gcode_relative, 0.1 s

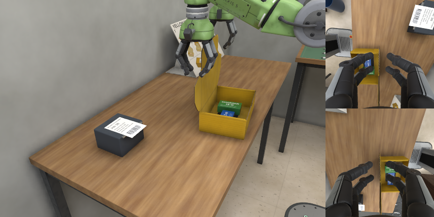R 594 -141 244, 0 0 -100, -100 -7 0, 30, tips 18 -23 147, 18 23 146, -18 23 146, -18 -23 146. L 575 157 243, 0 0 -100, 100 6 0, 30, tips 18 23 147, 18 -22 147, -18 -23 147, -18 23 147. Base. Camera 308 828 512, 44 -76 -48, -88 -48 -5

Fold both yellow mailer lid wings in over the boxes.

T1 G91 G1 X0.8 Y-0.6 Z-12.2 A0.0 B0.0 C0.0 S20.4
T1 M100 (thumb) 0.0 1.3 0.0
T1 M100 (index) 0.0 -1.0 0.0
T2 G91 G1 X0.4 Y-0.8 Z-12.4 A-0.1 B0.2 C0.0 S19.9
T2 M100 (index) 0.0 1.2 0.0
T2 M100 (middle) 0.0 1.2 0.0
T2 M100 (ring) 0.0 -1.2 0.0
